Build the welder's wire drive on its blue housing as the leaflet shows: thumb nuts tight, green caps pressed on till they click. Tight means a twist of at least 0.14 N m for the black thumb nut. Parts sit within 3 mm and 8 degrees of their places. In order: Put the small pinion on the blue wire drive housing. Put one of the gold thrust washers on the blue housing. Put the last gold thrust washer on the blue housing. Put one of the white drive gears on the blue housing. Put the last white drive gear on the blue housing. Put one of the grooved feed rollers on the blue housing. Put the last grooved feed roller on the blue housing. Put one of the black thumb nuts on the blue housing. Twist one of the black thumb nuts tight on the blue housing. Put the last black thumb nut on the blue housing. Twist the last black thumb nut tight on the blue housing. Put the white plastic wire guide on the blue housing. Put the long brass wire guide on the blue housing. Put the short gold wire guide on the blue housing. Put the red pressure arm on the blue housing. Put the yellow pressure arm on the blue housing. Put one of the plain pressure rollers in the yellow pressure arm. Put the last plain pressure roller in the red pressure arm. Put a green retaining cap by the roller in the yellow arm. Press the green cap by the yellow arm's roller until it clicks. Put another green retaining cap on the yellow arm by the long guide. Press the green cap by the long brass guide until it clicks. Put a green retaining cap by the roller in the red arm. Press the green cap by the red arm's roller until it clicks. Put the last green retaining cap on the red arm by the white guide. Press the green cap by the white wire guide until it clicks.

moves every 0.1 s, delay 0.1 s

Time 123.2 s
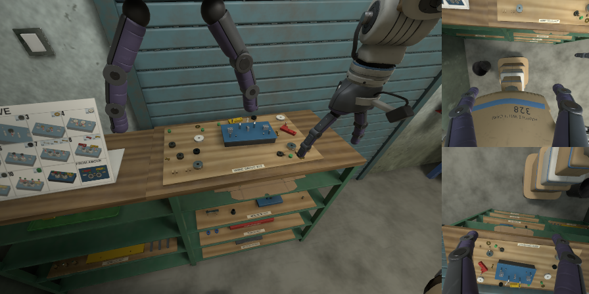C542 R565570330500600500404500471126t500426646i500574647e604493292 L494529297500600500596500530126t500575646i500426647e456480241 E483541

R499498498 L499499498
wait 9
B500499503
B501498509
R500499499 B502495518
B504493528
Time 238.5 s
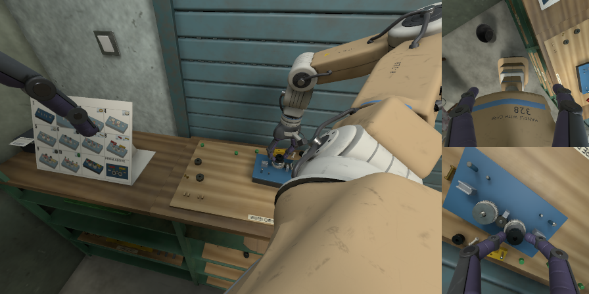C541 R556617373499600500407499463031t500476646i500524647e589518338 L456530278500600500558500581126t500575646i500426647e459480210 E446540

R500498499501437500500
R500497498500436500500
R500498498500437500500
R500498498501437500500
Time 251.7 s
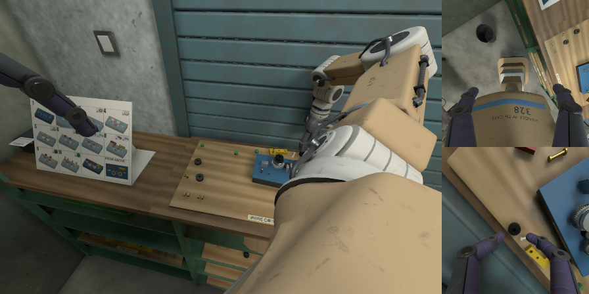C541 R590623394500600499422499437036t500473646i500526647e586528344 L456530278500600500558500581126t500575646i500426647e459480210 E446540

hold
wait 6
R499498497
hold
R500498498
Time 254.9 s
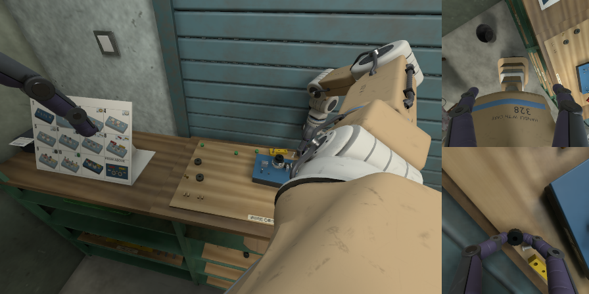C541 R590631395500600500423500436020t500481645i500518646e586532345 L456530278500600500558500581126t500575646i500426647e459480210 E446540

R491478485500465500500
R490482483500456500500
R491485482499454500500e501481491
R491487484499456500500
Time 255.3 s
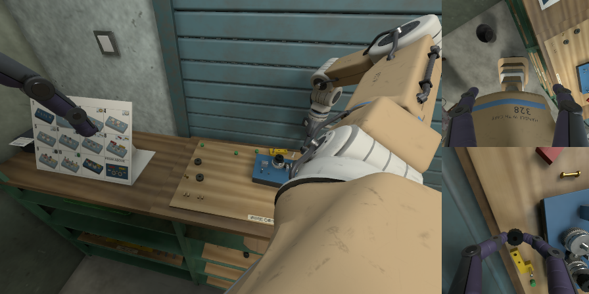C541 R587622390500600500456501410020t500481645i500518646e587522341 L456530278500600500558500581126t500575646i500426647e459480210 E446540

R491488485500455501500
R492488486500455501500
R493488486500455500500
R493488486500455500500
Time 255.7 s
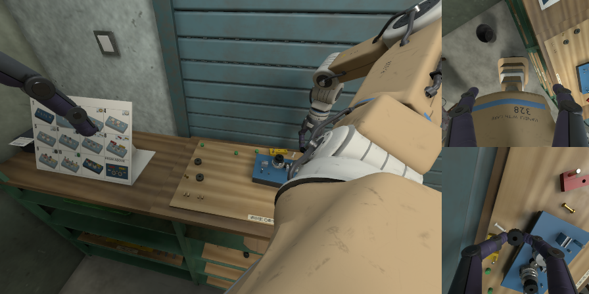C541 R583618384500600500519500402020t500481645i500518646e587514337 L456529278500600500558500581126t500575646i500426647e459480210 E446540

R492489486500455500500
R492489486500455500500
R492489485499455500500
R491490484499456501500
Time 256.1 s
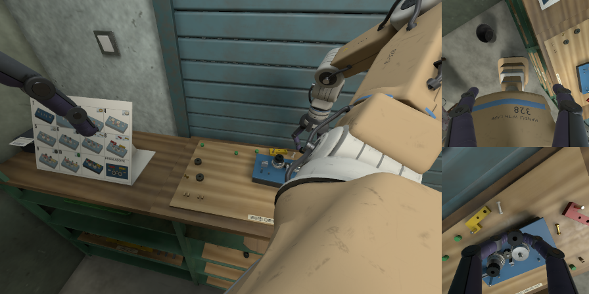C541 R580614379501600500575500433020t500481645i500518646e584506335 L456530278500600500558500581126t500575646i500426647e459480210 E446540

R490493483500456501500
R489495481500455501500
R489498480500458500500
R491502484500468500500
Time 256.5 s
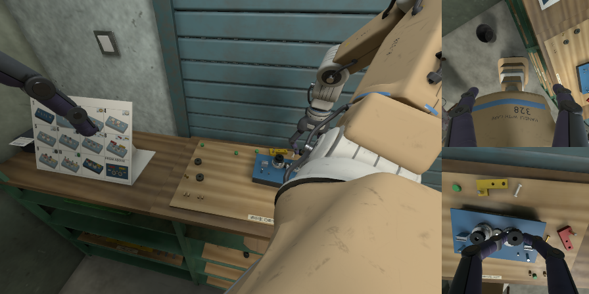C541 R576611373500600500600500492020t500481645i500518646e581500332 L456530278500600500558500581126t500575646i500426647e459481210 E446540

R494505489500480500500
R498504494499491501500
hold
hold
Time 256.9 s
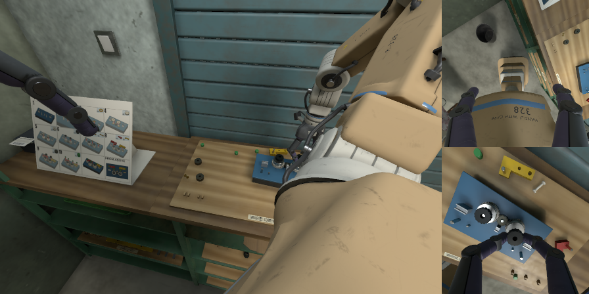C541 R573613368500600500597500525020t500481645i500518646e579498332 L456530278500600500558500581126t500575646i500426647e459481210 E446540

hold
hold
hold
R500498499
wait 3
R500500498501499500500
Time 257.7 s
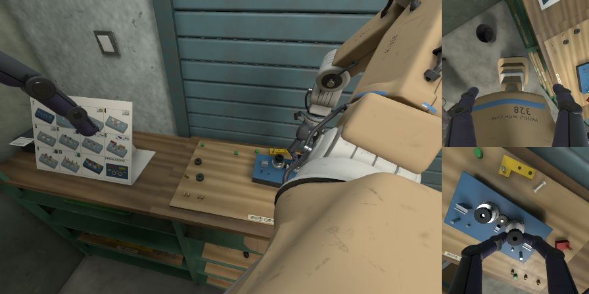C541 R573613368500600499597500525020t500481645i500518646e579499332 L456530278500600500558500581126t500575646i500426647e459481210 E446540

R500501498
R500503498
R500504498
R500504498
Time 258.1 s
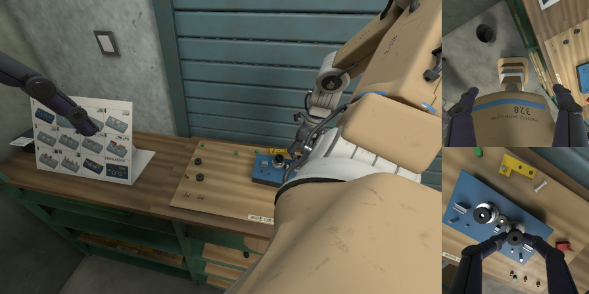C541 R573614368500600500597500525020t500481645i500518646e580499332 L456530278500600500558500581126t500575646i500426647e459481210 E446540

R500502498
hold
hold
R500499499500509500500
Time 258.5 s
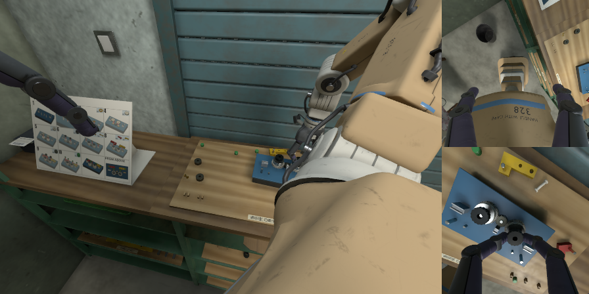C541 R573616368500600500597500525020t500481645i500518646e580500333 L456530278500600500558500581126t500575646i500426647e459481210 E446540

R500499499500530500500
R500499499500549500500
R500499499500557500500
R500499499500557500500
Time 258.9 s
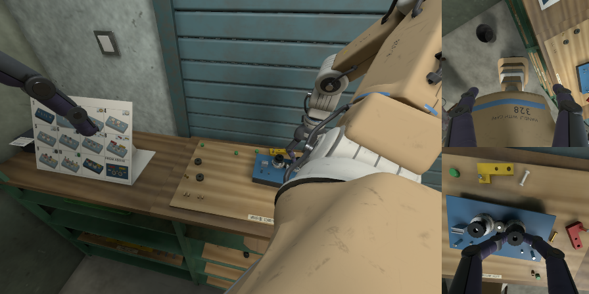C541 R573616368500600500597500477020t500481645i500518646e582501332 L456529278500600500558500581126t500575646i500426647e459481210 E446540

R500499498500559500500
R500499499500558500500
R500499499500559500500
R500499499500559500500
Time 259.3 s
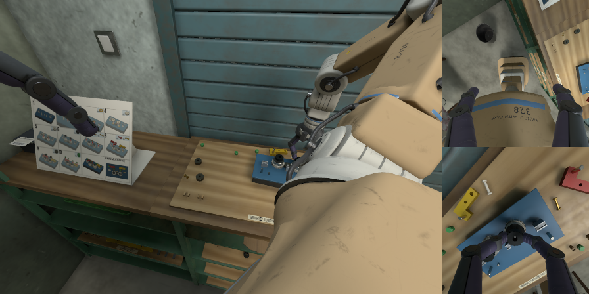C541 R573616368500600500549500413020t500481645i500518646e586504331 L456530278500600500558500581126t500575646i500426647e459481210 E446540

R500499499500559500500
R500499499500558500500
R500499499500559500500
R500499499500559500500
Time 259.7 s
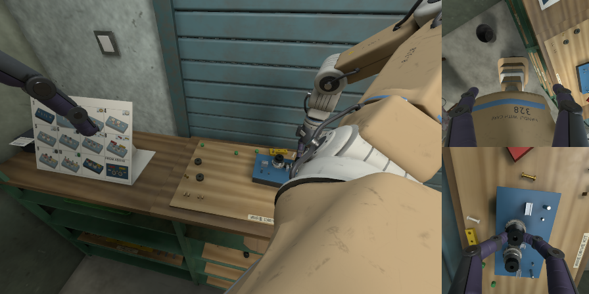C541 R573616368500600500468500405020t500481645i500518646e589507330 L456530278500600500558500581126t500575646i500426647e459481210 E446540

R500500499500558500500
R500499499500559500500
R501499499500558500500
R501499499500558500500
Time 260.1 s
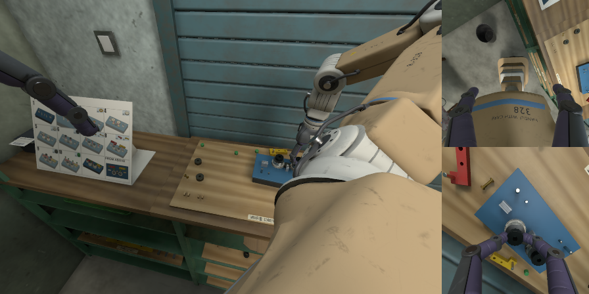C541 R573616368500600500408500461020t500481645i500518646e592510329 L456530278500600500558500581126t500575646i500426647e459481210 E446540

R501499499500558500500
R501499499500559500500
R501499499500559500500
R501500498500558500500
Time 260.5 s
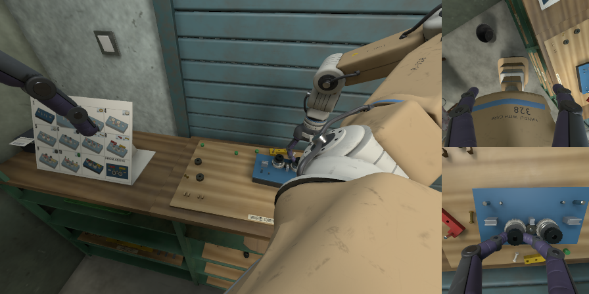C541 R573616368500600500409500542020t500481645i500518646e594513329 L456530278500600500558500581126t500575646i500426647e459481210 E446540

R500499498500559500500
R500499499500558501500
R501499499500557501500
R500499498500550500500
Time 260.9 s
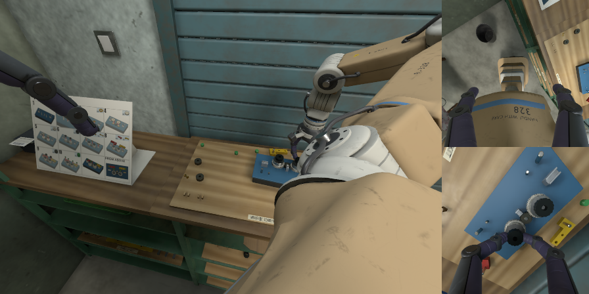C541 R573616368500600500470500596020t500481645i500518646e596516328 L456530278500600500558500581126t500575646i500426647e459481210 E446540

R500499498500529500500
hold
hold
Rt500511496i500485494
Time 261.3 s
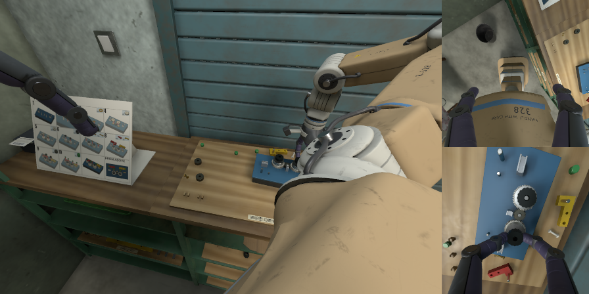C541 R573616368500600500506500600020t500481645i500518646e597517328 L456530278500600500558500581126t500575646i500426647e459481210 E446540

Rt500505499i500493498
R500500499t500499500i500501500
Rt500497500i500502500
Rt500497500i500503500
Rt500498500
hold
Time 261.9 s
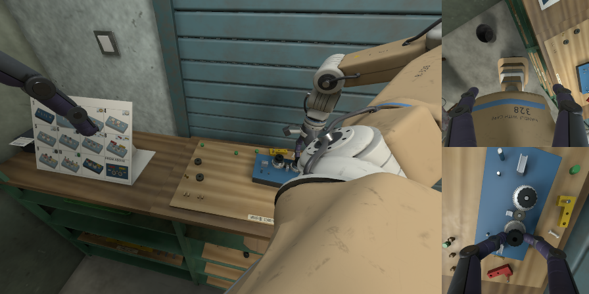C541 R573616368500600500505500600026t500478645i500521646e597517328 L456529278500600500558500581126t500575646i500426647e459481210 E446540

R500498498i500502500
R500498498500499500500t500499500i500502500
R500499498500480499500i500502500
R500499499500456499500
R500499499500442500500
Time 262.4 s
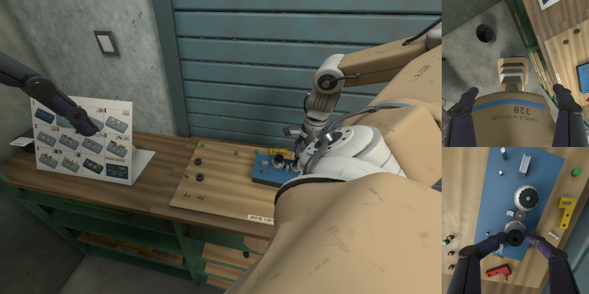C541 R573616368500600500495500600030t500476645i500523646e597517329 L456529278500600500558500581126t500575646i500426647e459481210 E446540

R500499499500438500500
R500498498500437500500
R500498498500438500500
R500498498500437500500
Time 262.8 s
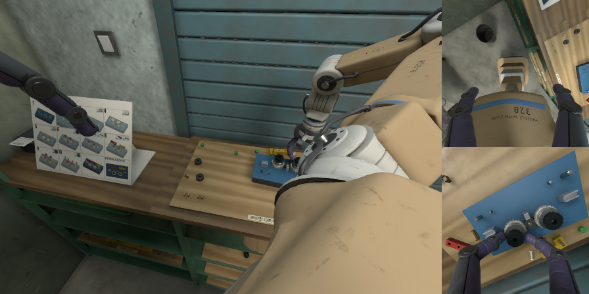C541 R573617368501600500421501561030t500476645i500523646e594514329 L456530278500600500558500581126t500575646i500426647e459481210 E446540

R500498499500437500500
R500498499500438500500
R501499499500437500500
R500498498500438500500
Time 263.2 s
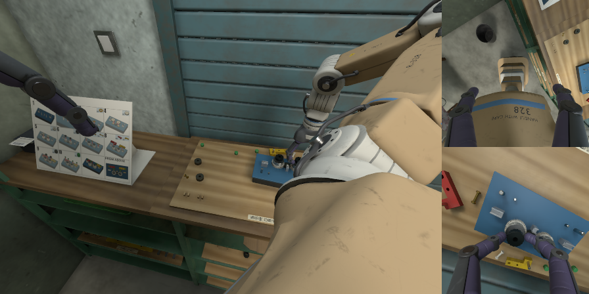C541 R573617368501600500403501476030t500476645i500523646e592510330 L456530278500600500558500581126t500575646i500426647e459481210 E446540

R500498498500437500500
R500498498500438500500
R500498499500438500500
R500498499500438500500
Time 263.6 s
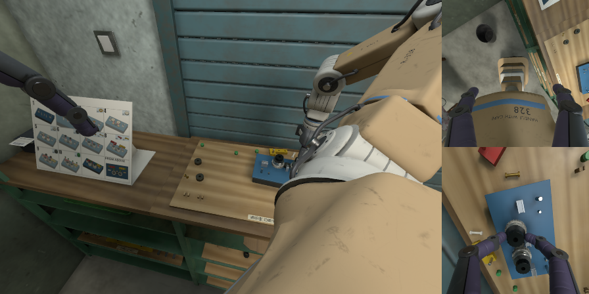C541 R573617368500600500458500409030t500476645i500523646e589507331 L456530278500600500558500581126t500575646i500426647e459481210 E446540

R501498499500438500500
R501498498500437500500
R500498498500437500500
R500499498500438500500
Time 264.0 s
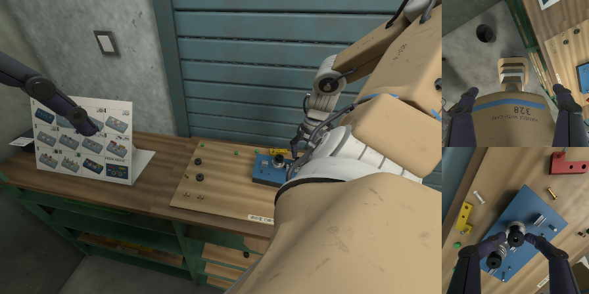C541 R573616368500600500545500411030t500476645i500523646e585504332 L456530278500600500558500581126t500575646i500426647e459481210 E446540

R500499499500438500500
R500498499500437500500
R500498499500437500500t500502500i500497500
R501498498500437500500t500504500i500496500
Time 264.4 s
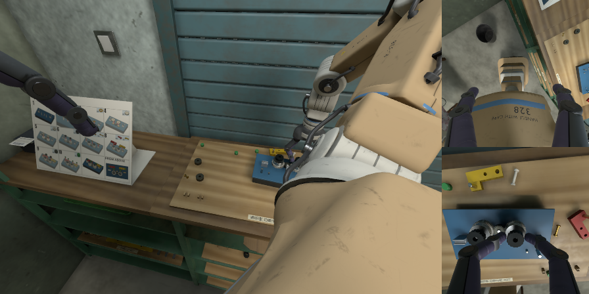C541 R573617368501600500598499479030t500476645i500523646e581501333 L456530278500600500558500581126t500575646i500426647e459481210 E446540

R501498498500440501500i500496500
R500498498500458501500t500504500i500496500
R500498499500482500500t500501500i500498500
Rt500505498i500491497
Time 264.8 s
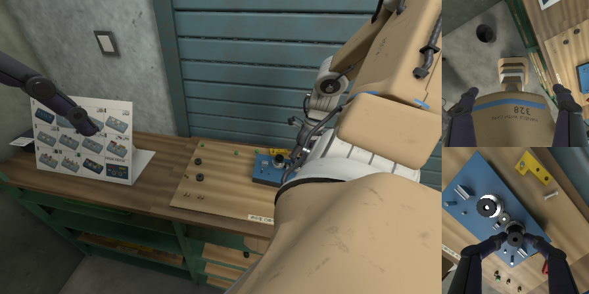C541 R573616368500600500583500555024t500479646i500520646e577499334 L456530278500600500558500581126t500575646i500426647e459481210 E446540

Rt500509496i500484494
Rt500512496i500482493
Rt500512496i500482493
R500498498500509500500t500512496
R500498499501532500500
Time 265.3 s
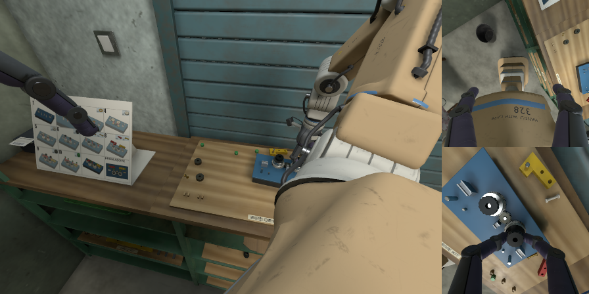C541 R573616368501600500581500558020t500481645i500518646e576499334 L456529278500600500558500581126t500575646i500426647e459481210 E446540

R500498499501552500500
R501497498501561500500
R500497499500562500500
R500498499500563500500
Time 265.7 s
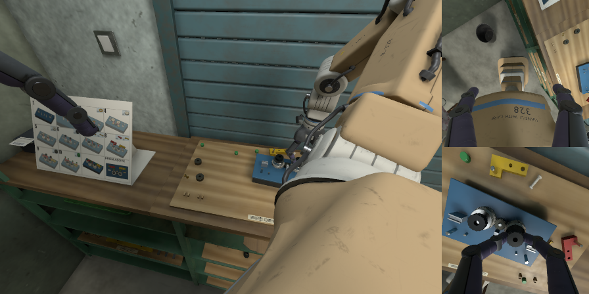C541 R573616368500600500600500499020t500481645i500518646e580501333 L456529278500600500558500581126t500575646i500426647e459480210 E446540

R500498499500563500500
R500498499501562500500
R500498499501563500500
R500498499500563500500
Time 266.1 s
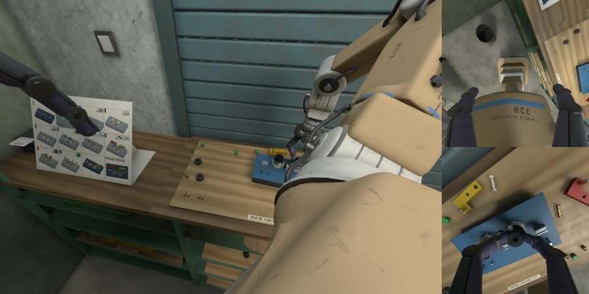C541 R573616368500600500562500421020t500481645i500518646e584503332 L456529278500600500558500581126t500575646i500426647e459480210 E446540

R500498499500563500500
R500498499500562500500
R500498499501562500500
R500498499501564500500
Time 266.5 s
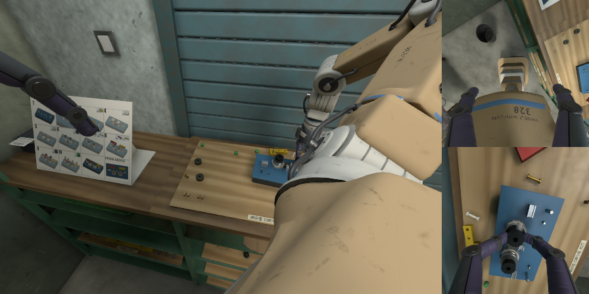C541 R573617368500600500478500403020t500481645i500518646e588506331 L456530278500600500558500581126t500575646i500426647e459481210 E446540

R500498499500563500500
R500498499500563500500
R500498499500563500500
R500498499500562500500
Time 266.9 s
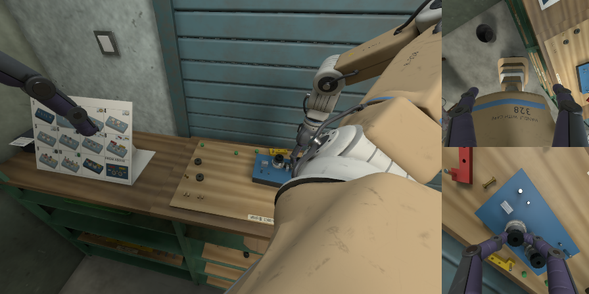C541 R573617368500600500409500458020t500481645i500518646e591510330 L456530278500600500558500581126t500575646i500426647e459481210 E446540

R500498499500562500500
R500498499501562500500
R501498499501563500500
R501498499500563500500
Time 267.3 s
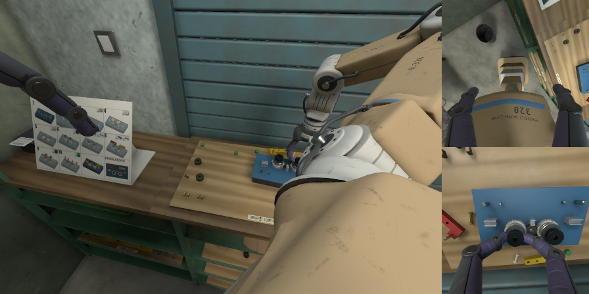C541 R573617368500600500410500544020t500481645i500518646e594513329 L456530278500600500558500581126t500575646i500426647e459481210 E446540

R501498499500563500500t500507497i500489496
R501498499500562500500t500501500i500498500
R500498499501544500500t500498500i500502500
R500498499500498500500t500497500i500504500
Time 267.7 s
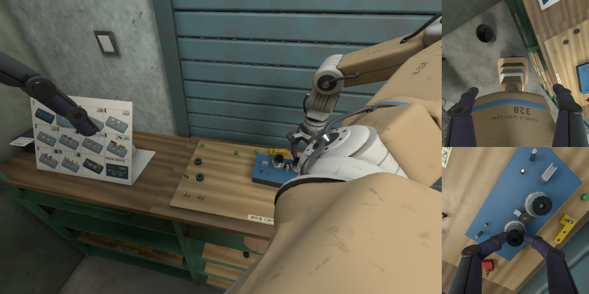C541 R573617368500600500479500598022t500480646i500518646e596516329 L456530278500600500558500581126t500575646i500426647e459481210 E446540

R501498498500458500500
R500498498500440500500e497496502
R500498498500437500500t500499500i500502500
R500498498500437500500t500499500
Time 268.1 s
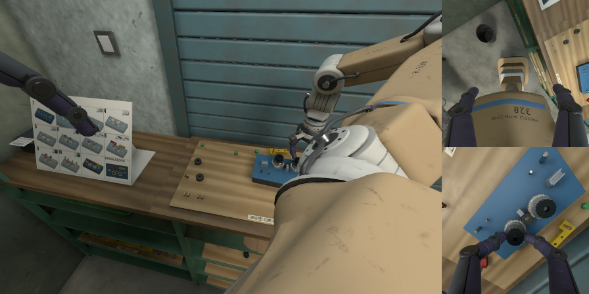C541 R573617368500600500446500584028t500477646i500522646e595515329 L456530278500600500558500581126t500575646i500426647e459481210 E446540

R500498499500438500500
R500498499500438500500t500499500i500501500
R500498498500438500500
R500498498500437500500
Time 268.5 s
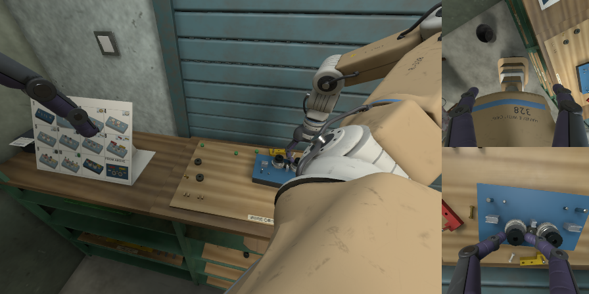C541 R573617368500600500401500510030t500476646i500523646e593512329 L456530278500600500558500581126t500575646i500426647e459480210 E446540

R500499498500437500500
R500499499500438500500
R500498499500437500500
R500498499500438500500
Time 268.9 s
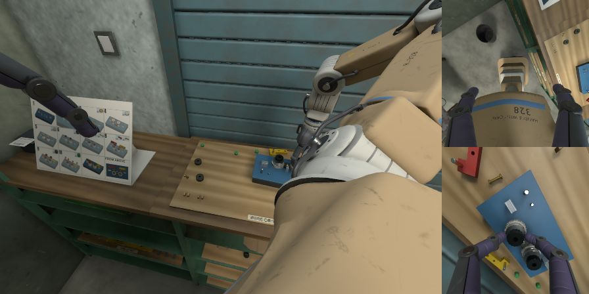C541 R573617368500600500430500428031t500476646i500524646e590509330 L456530278500600500558500581126t500575646i500426647e459480210 E446540

R500498498500437500500
R500498498500437500500
R500498498500438500500
R501498499500436500500
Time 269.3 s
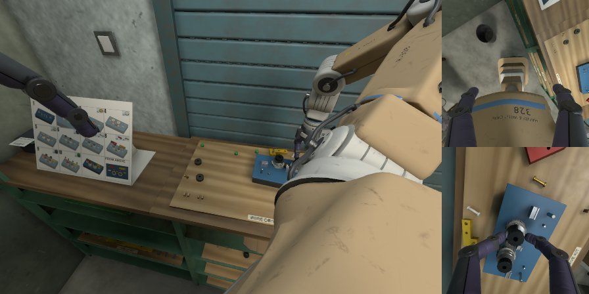C541 R573617368500600500512499401031t500476646i500524646e587506331 L456530278500600500558500581126t500575646i500426647e459480210 E446540

R501498499500438500500
R500498498500437500500
R500498498500438501500
R500498498500437501500
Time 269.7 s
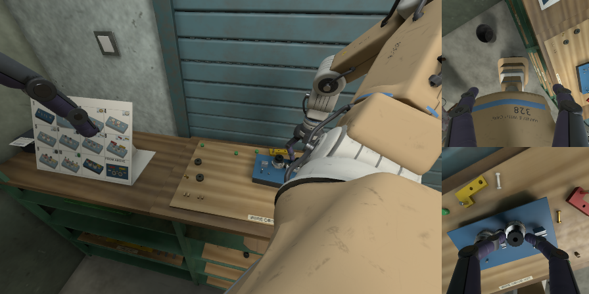C541 R573617368501600500585499448031t500476646i500524646e582503333 L456530278500600500558500581126t500575646i500426647e459480210 E446540

R501498499500438500500t500504500i500496500
R500499499500438500500
R500498499500446500500t500504500i500496500
R500498499500470501500t500504500i500496500
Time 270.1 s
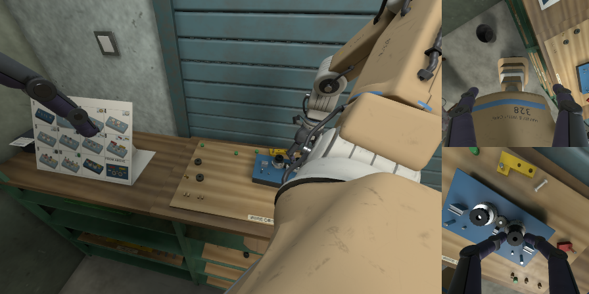C541 R573617368501600500594499535026t500479646i500521646e578500334 L456530278500600500558500581126t500575646i500426647e459480210 E446540

Rt500501500i500498500
Rt500506498i500490497
Rt500511496i500483494
Rt500513495i500481493
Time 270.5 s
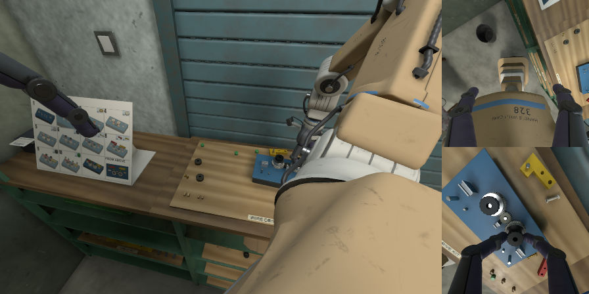C541 R573616368500600500581500558024t500479646i500520647e577499334 L456530278500600500558500581126t500575646i500426647e459480210 E446540

R500498498501502500500t500514495i500481493
R501498498501520500500
R501498498500544500500
R501498498500558500500t500512496i500483494
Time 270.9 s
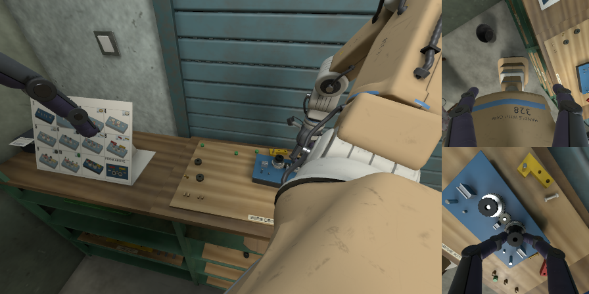C541 R573617368500600500587500549022t500480646i500519646e578500334 L456530278500600500558500581126t500575646i500426647e459480210 E446540

R500498498500562500500t500513495i500481493
R500498498500563500500
R500499498500562500500
R500498498500561500500
